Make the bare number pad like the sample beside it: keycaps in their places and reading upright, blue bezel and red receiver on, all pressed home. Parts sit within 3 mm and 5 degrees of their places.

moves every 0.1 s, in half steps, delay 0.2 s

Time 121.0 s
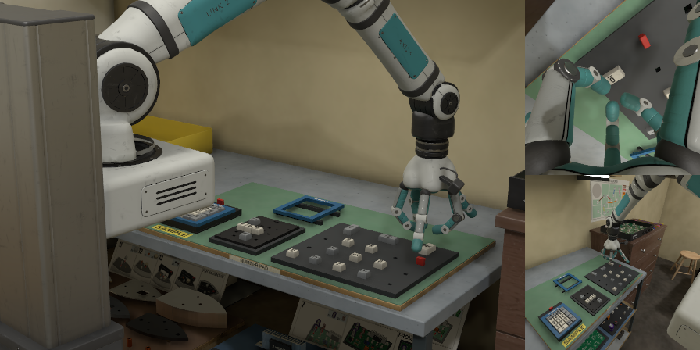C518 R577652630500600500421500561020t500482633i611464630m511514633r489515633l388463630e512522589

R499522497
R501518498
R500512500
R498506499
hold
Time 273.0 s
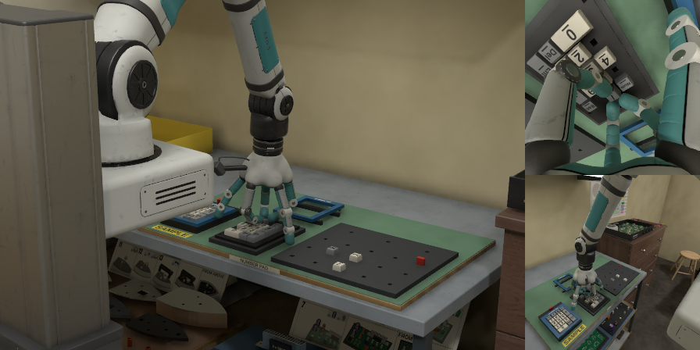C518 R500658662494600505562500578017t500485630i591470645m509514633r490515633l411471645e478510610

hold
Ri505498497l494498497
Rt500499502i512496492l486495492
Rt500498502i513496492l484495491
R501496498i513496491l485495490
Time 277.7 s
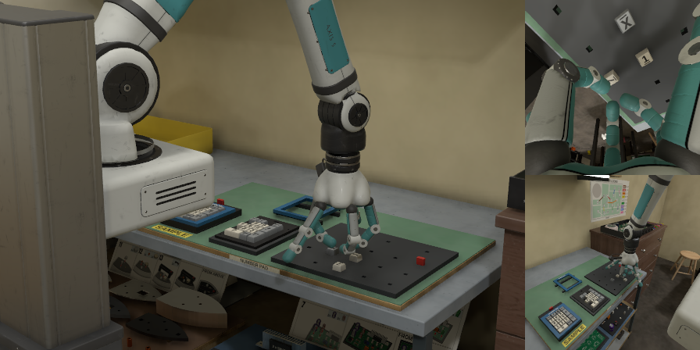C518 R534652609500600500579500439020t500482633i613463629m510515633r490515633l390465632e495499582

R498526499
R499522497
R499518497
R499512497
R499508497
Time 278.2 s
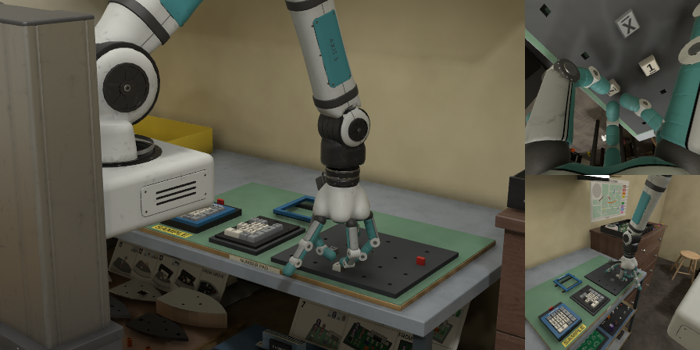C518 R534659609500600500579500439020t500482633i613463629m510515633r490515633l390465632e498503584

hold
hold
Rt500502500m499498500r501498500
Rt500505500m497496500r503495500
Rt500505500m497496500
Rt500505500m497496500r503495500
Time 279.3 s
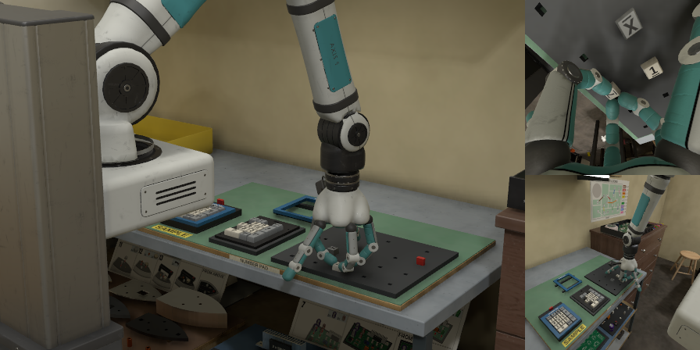C518 R534660609500600500579500439015t500485633i612463630m509513633r491513634l391464633e499505585

Ri494502505l507502505
Ri494502505l506502504
Ri494502504l506502504
Ri494502504l507502504
Ri494502504l507502504
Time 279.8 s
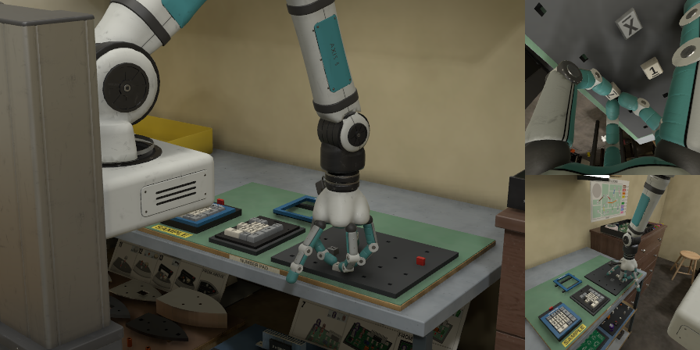C518 R534660609500600500579500439015t500485633i603466638m509513633r491513634l399467639e499505585

Ri493502504l506502503
R500500500l505502503
hold
R498500499i495502503l503501501
hold
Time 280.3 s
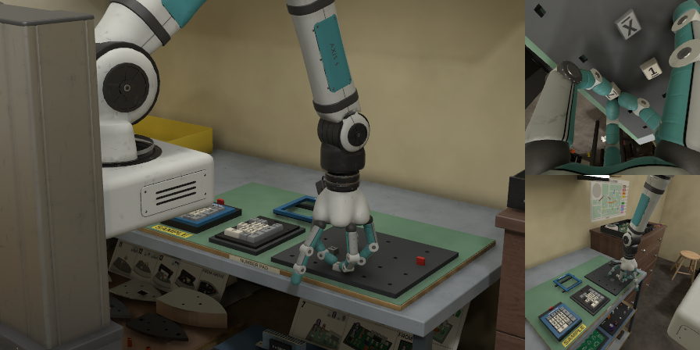C518 R534660609500600501579500439015t500485633i596468642m509513633r491513634l408470644e499505585

R499500497497500501500
hold
hold
R499496497
R499494497
R498492499
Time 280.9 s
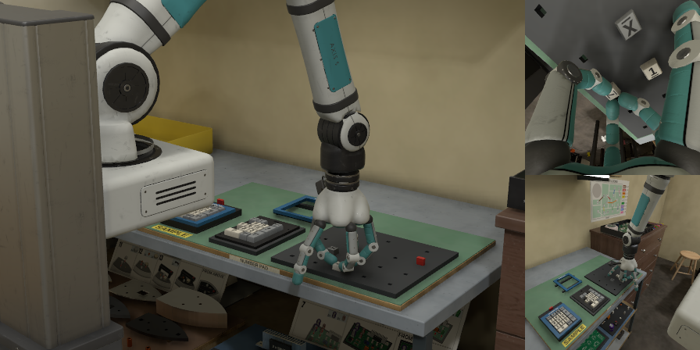C518 R534660609500600500579500439015t500485633i596469642m509513633r491513633l411471645e499505585

R498488499
R499484497
R497478501500494500500
R492472508500484500500
R483470519500468500500
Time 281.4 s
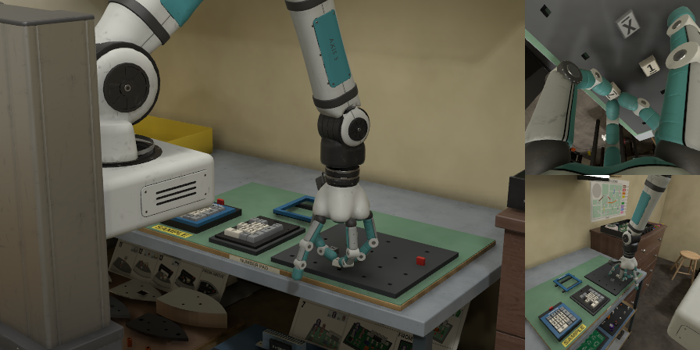C518 R534658609500600500579500439015t500485633i592470644m509513633r491513633l411471645e498503584

R474476530500446500500
R465484542500428500500
R459492550500412500500
R454498557500402500500
R451500560499396502500
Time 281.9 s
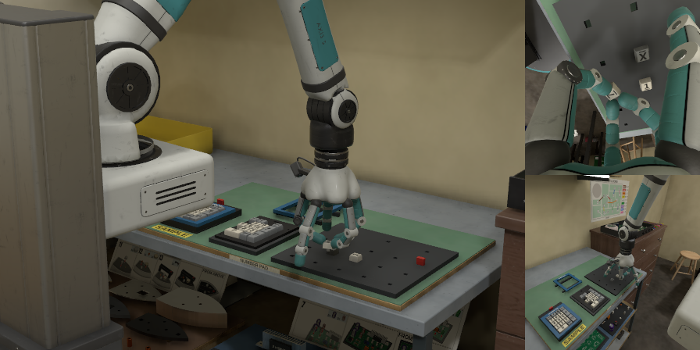C518 R529652616500600500597500474015t500485633i592470644m509513633r491513633l411471645e492499586

R451498560501394503500
R451498560502392501500
R451498560502392501500
R451498560500392500500
R451500560500392500500
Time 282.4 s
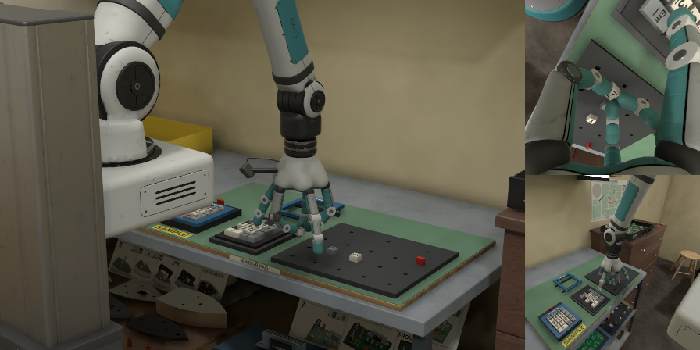C518 R516651632500600500574500567015t500485633i592470644m509513633r491513633l411471645e484500595

R451500560501392503500
R451498560501396503500
R453498556500398500500
R457500551500406500500
R464504544502420501500
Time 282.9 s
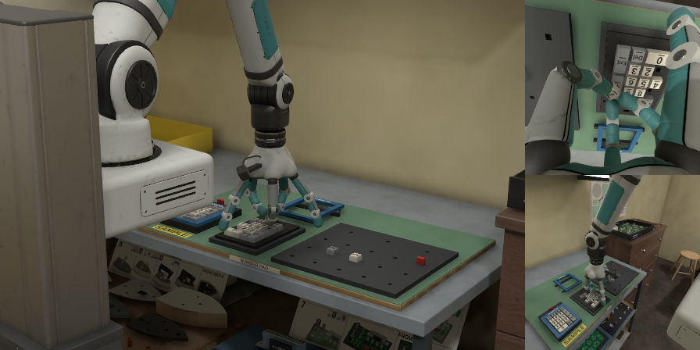C518 R502652650500600499482501598015t500485633i592470644m509513633r491513633l411471645e476502603

R473506534502438501500
R481510520502460501500i499500500m496496496
R491508511502478501500
R497506501
R499504497t500506496i498501501
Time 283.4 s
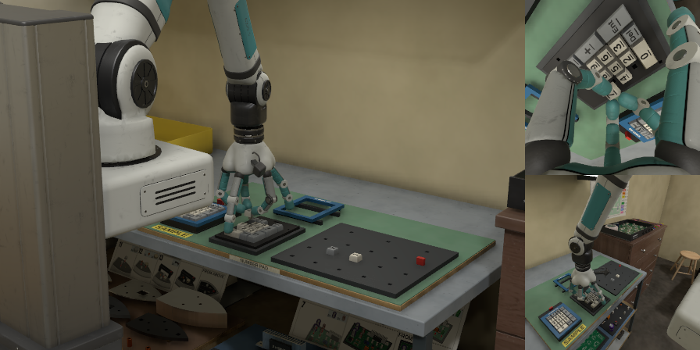C518 R493653661500600500424500565015t500485633i591470644m509513633r491513633l411471645e471506609

R499500497500500500500
hold
R501498498
hold
hold
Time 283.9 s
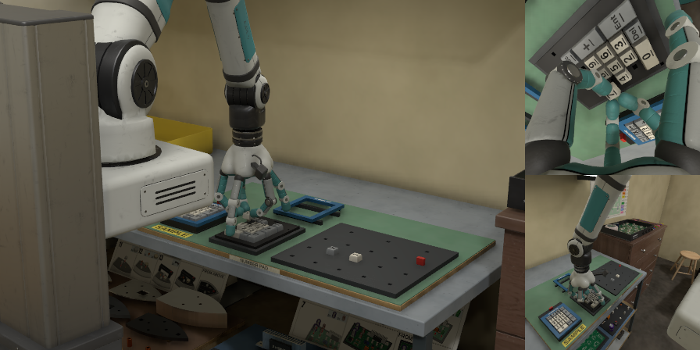C518 R493655662500600500421500562015t500485633i589471645m509513633r491513633l411471645e471506610

R500502496t500507495m495495495r504494495
R500506496t500508494m494494494r505493494
R500506496m494493494
R499506497
R499506497
R501504498
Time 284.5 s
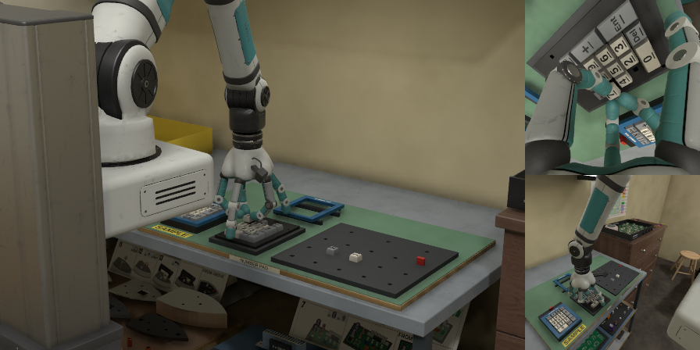C518 R493656661500600500421500562015t500485633i589471645m509513633r491513633l411471645e472507611

R502504496
R500506496
R500510496
R500510496
R500512496
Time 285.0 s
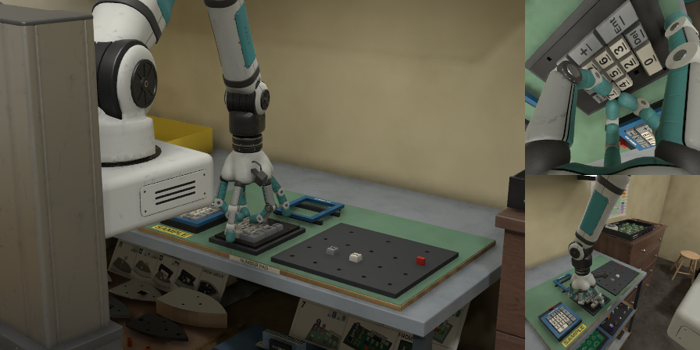C518 R493658661500600500421500562015t500485633i589471645m509513633r491513633l411471645e472508611

hold
R500510494
hold
Rt500507496m494492493r506491493
hold
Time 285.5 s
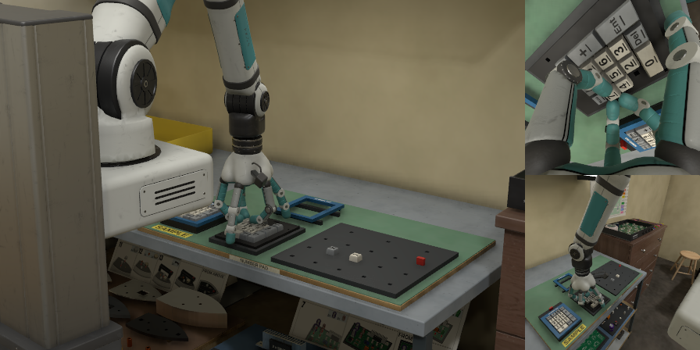C518 R493658661500600500421500562015t500486632i589471645m509514633r491514633l411471645e472509612

R500508496
R502504496
R502498496t500505498m495493495r504493495
Rt500502499m498498498r502498498
R502498496t500500499m500501500r500501500
Rt500499499
Rm501501500r499501500
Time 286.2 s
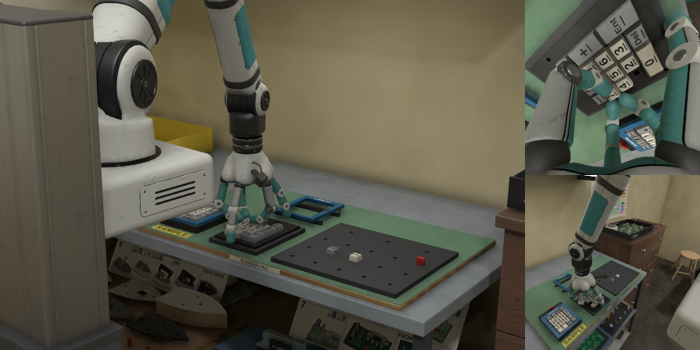C518 R493658661500600500421500562015t500485632i589471645m509514633r491514634l411471645e472509612

Rt500498500m501501500r499501500
Rm501501500
Rr499501500
hold
R501494498
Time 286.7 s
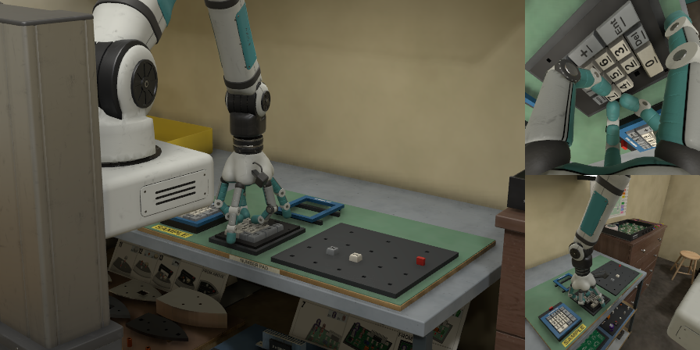C518 R493658661500600500421500562019t500484631i589471645m510515633r490515634l411471645e472509612

R501488498i506498497l494498497
R500490496t500499501i513496492l486495492
Ri516495490r500499499l484495491
Ri515495490m501499499l485495490
Ri511496492l489497492
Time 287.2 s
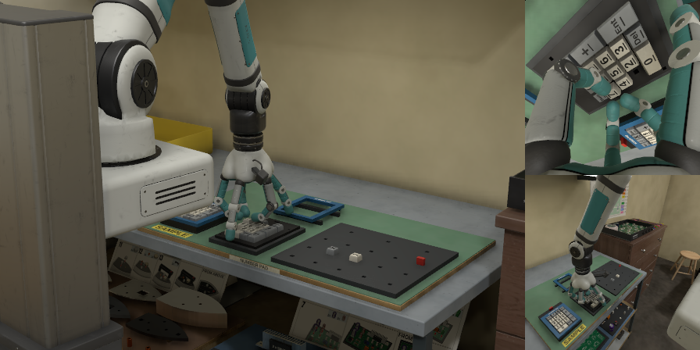C518 R493657661500600500421500562020t500483632i596469641m510515633r489516633l402468640e472508611

Ri508497493l493498494
R498492499
R497486501501500503500i504499496l498499498
R492488503506500507500i503499498
R488494508509500510500
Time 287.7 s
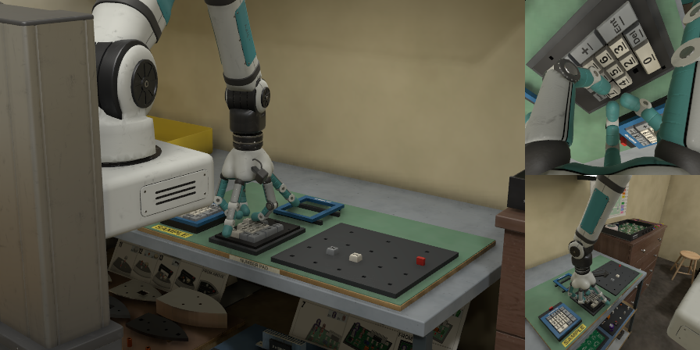C518 R493656661500600500421500562019t500483632i609464633m511514632r489515633l389464631e472507611

R487498510509500510500i503499497
R489500511509500510500
R493504506506500507500
R498508499
R500510496
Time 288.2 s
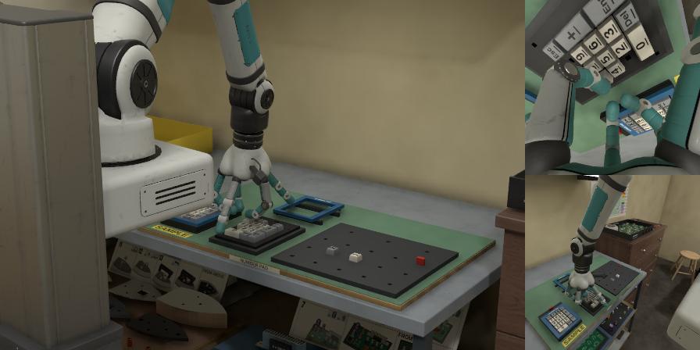C518 R489655664491599507422489562019t500483632i613463629m511514632r489515633l388463630e473507610

R500512494
R501514492t500498502
R499516493
R498518495t500496504
R497516497t500495506
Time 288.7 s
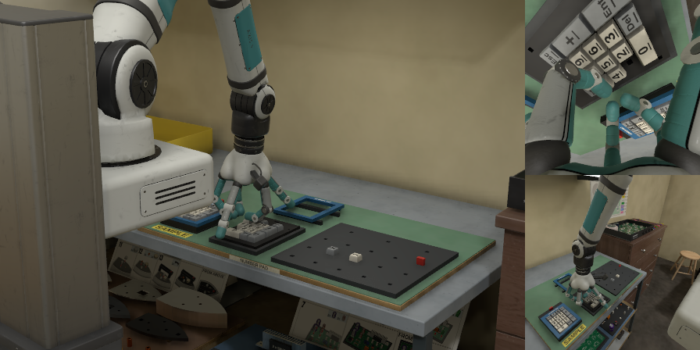C518 R490658664491599507422489562018t500485629i613463629m511514632r489515633l388463630e474508611

Rt500494507
R497510497501500503500t500493507
Rt500492508
Rt500492509
R497506497t500491509
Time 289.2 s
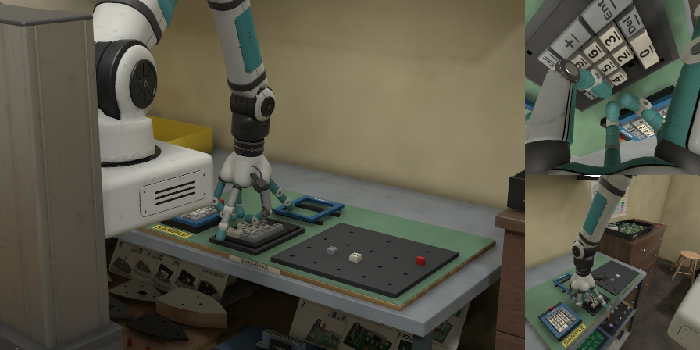C518 R490659664491599507422489562018t500485629i613463629m511514632r489515633l388463630e474509611

R497492497t500490510
R500476494501502503500t500490509
R511470485500510500500
R526472474500522500500t500499500
R548478457498542499500t500505495
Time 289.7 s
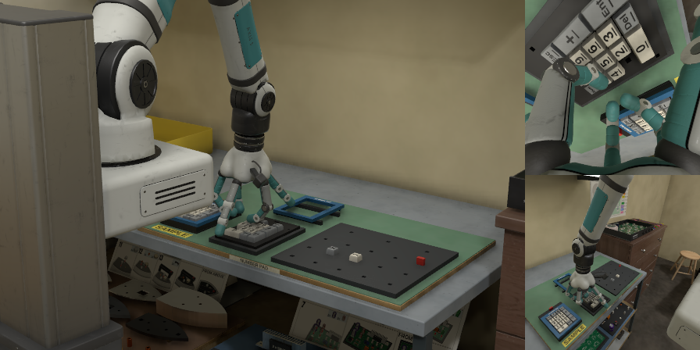C518 R490655663491599507423488563024t500476638i613463629m511514632r489515633l388463630e473507610

R568484442497558497500t500506494
R581490432495568496500t500505496
R587496426494574498500
R589498422494576500500
R590498425494576500500
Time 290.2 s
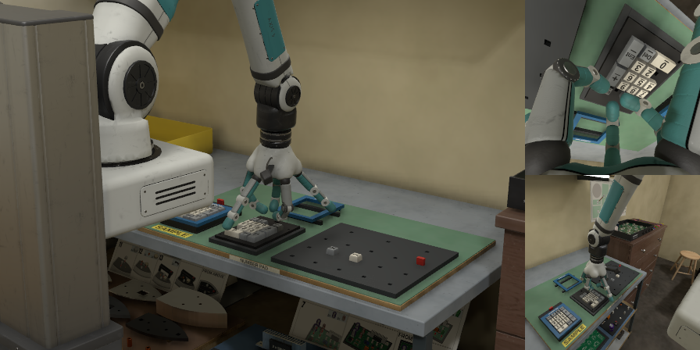C518 R507651649497600508462492592020t500481633i613463629m511514632r489515633l388463630e479502601

R590498425494576500500
R590500425492574499500
R584502429494570500500
R574502438496564500500
R556500454496548500500
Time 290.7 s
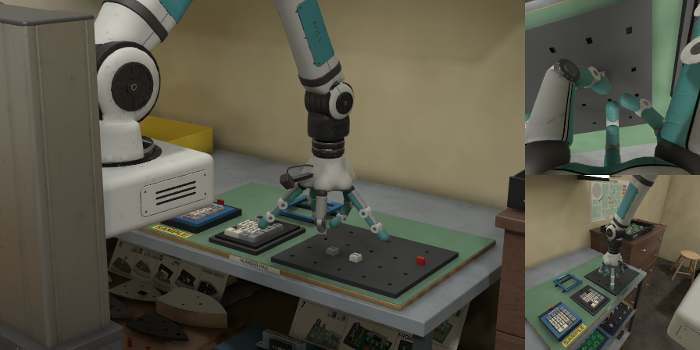C518 R532651629500600503533498594020t500482633i613463629m511514632r489515633l388463630e491502592

R535498469496530500500
R516498483498514499500
hold
hold
R500500500500500500500
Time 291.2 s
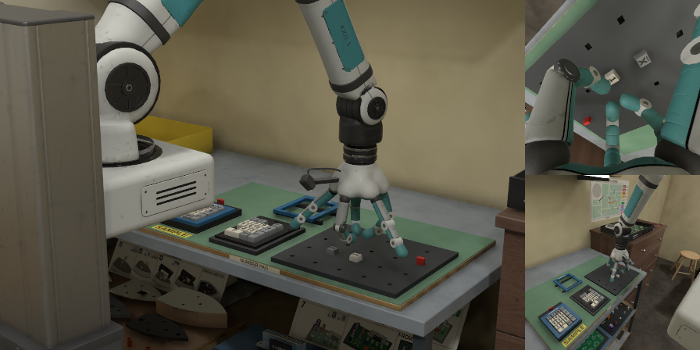C518 R543652620500600500562500579020t500482633i613463629m511514632r489515633l388463630e497504586

hold
hold
R498508499
R498518499
R498524499
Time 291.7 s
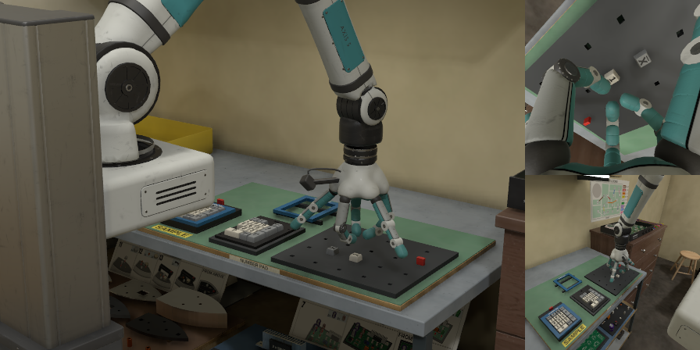C518 R543652620500600500562500579020t500482633i613463629m511514632r489515633l388463630e498504587

R499526497
R499524497
R501518498
R499512497
R499506497
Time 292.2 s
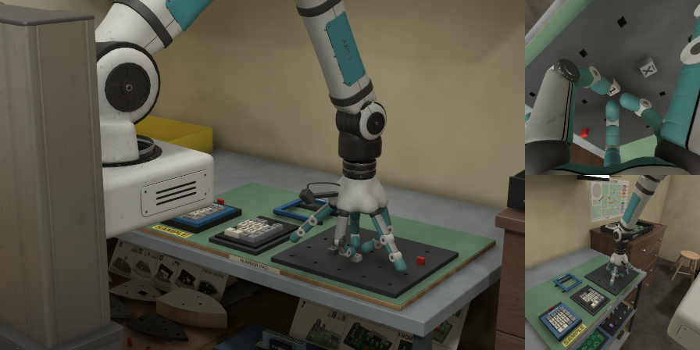C518 R543659620500600500562500579020t500482633i613463629m511514632r489515633l388463630e500508589

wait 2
Rt500502500m499499500r501498500
Rt500505500m497496500r503496500
Rt500505500r503496500
Rt500505500m497496500r503496500
Rt500502498m499499498r501499498
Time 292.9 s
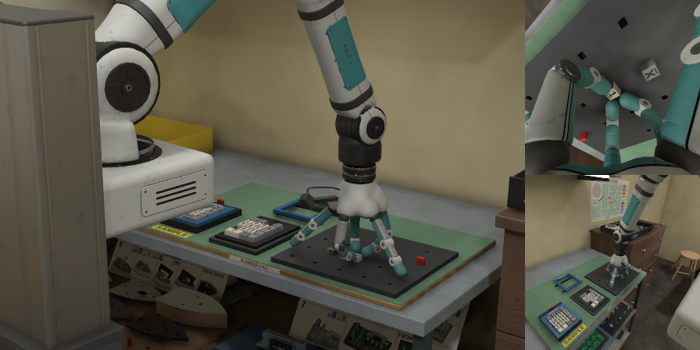C518 R543660620500600500562500579017t500484633i613463629m510513632r490514633l388463630e501510589

Rt500504496i497501503m498497497r502497497l501501501
Rt500506494i494502505m497496495r503495495l505502504
Rl508503507
Ri494502505l507502506
Ri494502505l505501504
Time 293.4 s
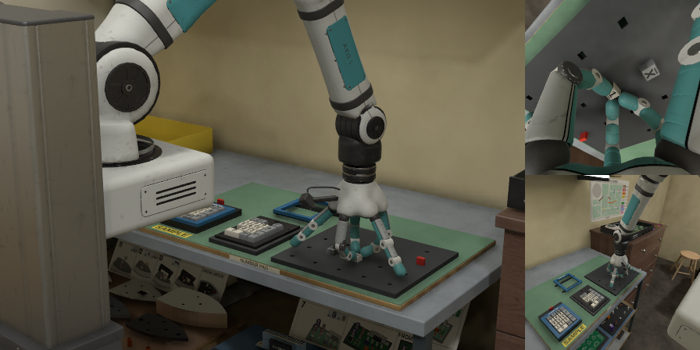C518 R543660620500600500562500579015t500485633i611464631m509513633r491513633l390464632e501510589

Ri494502505
Ri494502504l502501502
Ri494502504
Ri494502504l501501501
Ri494502504l501500501
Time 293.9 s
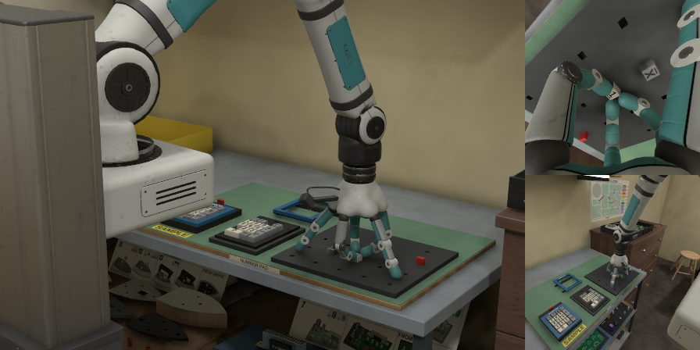C518 R543660620500600500562500579015t500485633i602467639m510513633r491513633l399467639e501510589

R498494499
R501490498
R501488498
R499486497
R496482500500502500500
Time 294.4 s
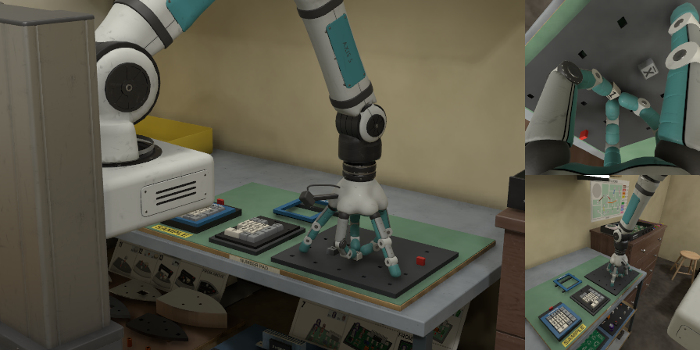C518 R543659620500600500562500579015t500485633i594469643m510513633r491513633l400468640e501509589

R481476509500514500500
R463470521500530500500
R436472538500552500500
R415480549500570500500
R406488554500576500500
